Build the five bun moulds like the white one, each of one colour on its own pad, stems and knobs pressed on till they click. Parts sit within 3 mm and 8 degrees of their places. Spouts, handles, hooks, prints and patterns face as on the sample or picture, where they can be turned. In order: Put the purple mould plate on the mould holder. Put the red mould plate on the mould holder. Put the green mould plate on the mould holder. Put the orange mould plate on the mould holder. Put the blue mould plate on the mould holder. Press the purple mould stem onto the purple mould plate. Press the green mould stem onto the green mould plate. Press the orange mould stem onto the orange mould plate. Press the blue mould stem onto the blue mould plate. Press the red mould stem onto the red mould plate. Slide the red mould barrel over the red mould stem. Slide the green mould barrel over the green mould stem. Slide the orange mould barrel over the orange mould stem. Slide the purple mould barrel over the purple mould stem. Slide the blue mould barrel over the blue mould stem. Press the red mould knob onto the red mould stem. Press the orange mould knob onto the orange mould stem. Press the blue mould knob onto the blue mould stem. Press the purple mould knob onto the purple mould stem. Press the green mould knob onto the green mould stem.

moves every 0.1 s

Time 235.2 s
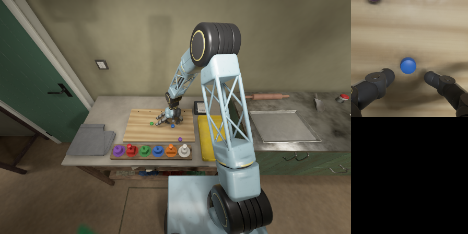C551 R493710407496600500400496502045t500465676i530622660m500533678r470623659e527542355

R500506500t500502500i500502498m500496499r500501499
R500512499t500501500i500503497m500499500r500502498
R500516499r500504497
R499517499i500503497
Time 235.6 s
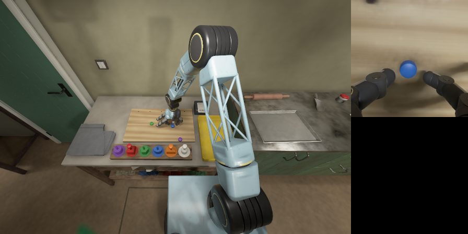C551 R493713407496600500400496502042t500466676i530620661m500531678r470622660e526545357

R500515500r500502498
R500510500
R500504500i500503497
R500501499
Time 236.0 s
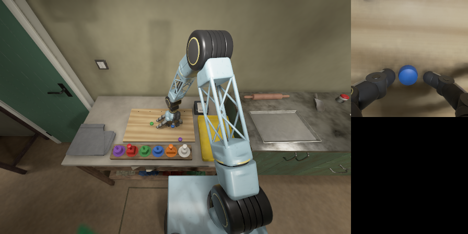C551 R493718407496600500400496502042t500466676i530619662m500532678r470625657e525548359

Ri500503497
Ri500507494
Rt500501500i500507494m500499500
Rt500505500m500495500
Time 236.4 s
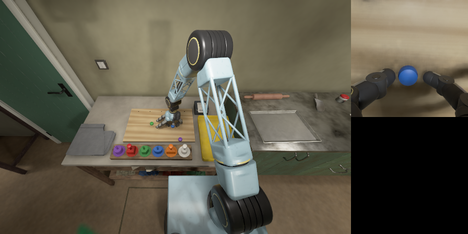C551 R493718407496600500400496502041t500466675i530623658m500531678r470625657e525548359

R500500500500499500500t500508500m500492500
Rt500510500m500490500
R500500500500500500500t500501500m500498500
R500500500500501500500t500507498i500498502m500488496r500496504
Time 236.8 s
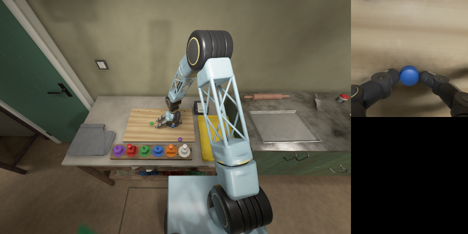C551 R493718407496600500400496502028t500473676i530625657m500524678r470625657e525548360

Rt500515494i500494505m500476490r500493506
Rt500521492i500491508m500469486r500493506
Ri500492507m500472487r500492506
R500498500t500521492i500492506m500471487r500492506
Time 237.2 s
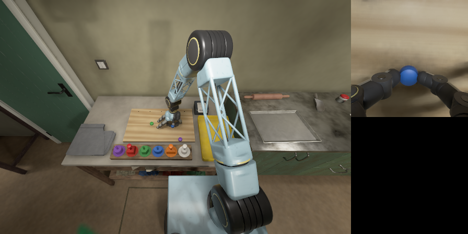C551 R493718407496600500400496502023t500475675i530616665m500521677r470616665e525548359

R500491500i500492505r500492506
R500481499r500492505
R499467497i500499500r500492505
R498456494r500493504
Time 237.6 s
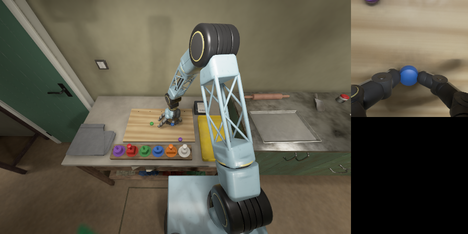C551 R492708406496600500400496502023t500475675i530603673m500521677r470606671e527543355

R495451488r500493504
R492451482
R487456473
R485463465r500497501
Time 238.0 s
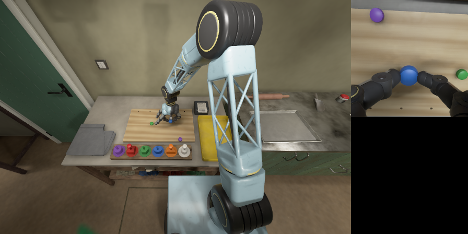C551 R488689397496600501400496502023t500475675i530602674m500521677r470600674e529528341

R481473459
R479482454r500497501
R478491451r500496501
R478496451
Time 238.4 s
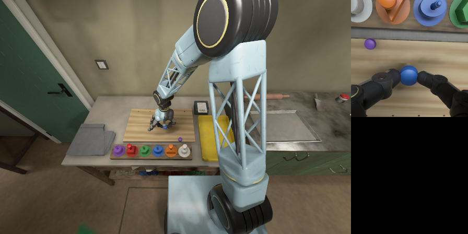C551 R479682378496600501400496502023t500475675i530602674m500521677r470595676e525519327

R477499451e483490476
R478501451e482492477
R479503452
R481506457
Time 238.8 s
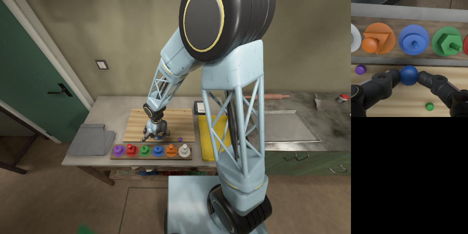C551 R470683358496600501400496502023t500475675i530602674m500521677r470594676e518516318

R487509471
R493511485
R498508495
hold
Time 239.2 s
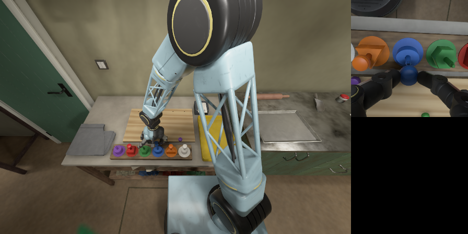C551 R467687351497600500400496502023t500475675i530602674m500521677r470594676e513516316

hold
hold
R500506501
R500512500
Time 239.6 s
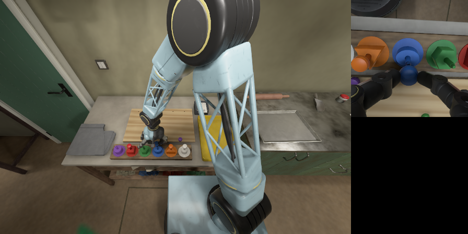C551 R467688352496600500400496502023t500475675i530602674m500521677r470594676e513517317

R500517500
R500518500
R500515499
R500512499
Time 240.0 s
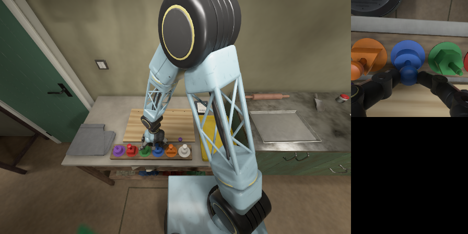C551 R467695351496600500400496502023t500475675i530602674m500521677r470594676e509521321

R501509500500500500500
R501507500
R500504500
hold
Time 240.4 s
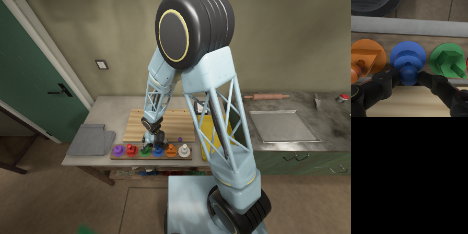C551 R467697351496600500400496502023t500475675i530602674m500521677r470594676e507522323

R500502500
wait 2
R500505500
R500508500
R500510499
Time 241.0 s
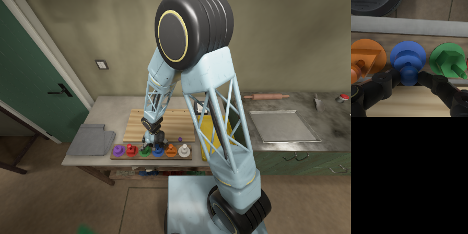C551 R467698352497600500400497502023t500475675i530602674m500522677r470594676e506523324

R501512499
hold
R500511499
hold
hold
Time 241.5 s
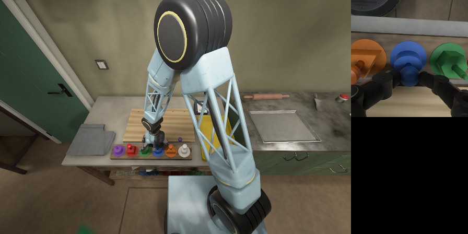C551 R467698352496600500400496502023t500476674i530602674m500523676r470594676e506523324

R500505500t500510497i500503498m500484495
R500500500t500501500i500501500m500499500
R500500500t500499500m500501500
R500500499i500501499
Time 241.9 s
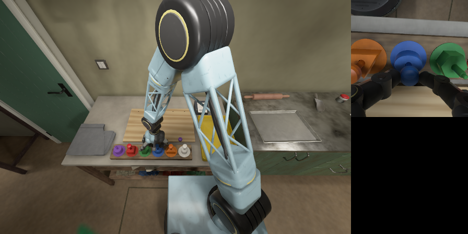C551 R467697352497600500400497502027t500474674i530602674m500525677r470594676e507523323

Rt500499500
Rt500499500m500501500r500502499
Rt500496500i500505497m500504500r500506498
Rt500495500m500505500r500505498
Rt500496500m500503500
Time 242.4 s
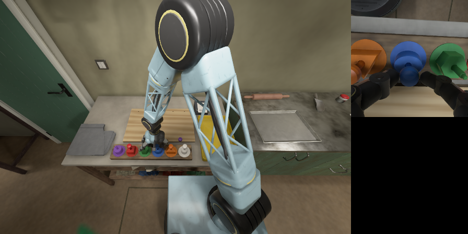C551 R467698351496600500400496502032t500472675i530604673m500527677r470598675e507523323

R500499501i500510494m500502501r500512493
R502492502t500496501i500513490m500504501r500518489
R507485504t500496501i500512491r500519488
R520481512i500510492r500513491
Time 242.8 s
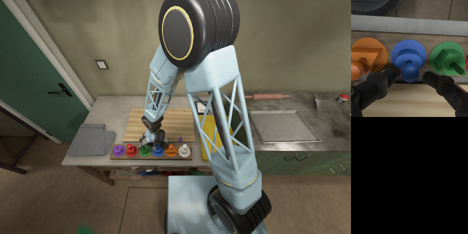C551 R468696352496600500400496502040t500468675i530615665m500531677r470613666e510521322

R533483520i500507494r500508494
R541489527r500504496
R545495529i500503498
R546500529t500499500r500504497
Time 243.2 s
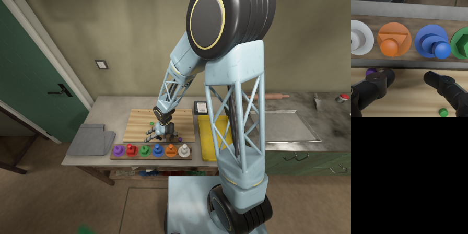C551 R484690362496600500400496502043t500465675i530624658m500532678r470621660e523518324

R546505529r500503497
R544514527r500503497
R539524525
R529535518
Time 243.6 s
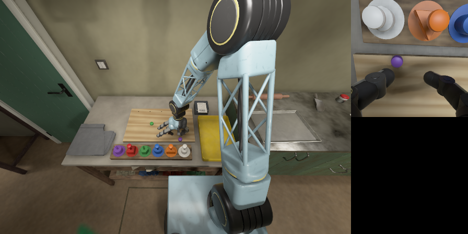C551 R502695373496600500400496502044t500465675i530625657m500532678r470624657e534521333

R518539511
R508533505
R503523502
R501512500
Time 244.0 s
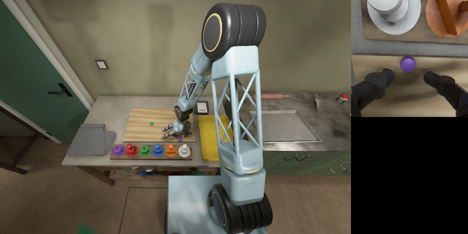C551 R508709376496600499400496502044t500465675i530625657m500532678r470624657e533531344

hold
hold
hold
hold
